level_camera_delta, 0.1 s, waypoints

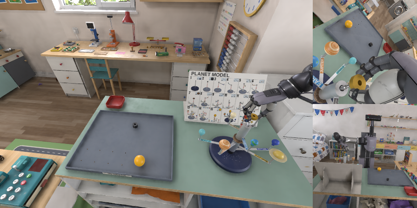R 357 365 354, 0 100 0, -98 0 20, 21, tips 12 21 104, 21 55 105, 5 55 105, -9 36 47. Base. Head -8 41. Camera 1436, 0 66 76, 100 0 0

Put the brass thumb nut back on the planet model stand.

R500513501500484500485t502520494i497490497m500491496r500499501 B501500500
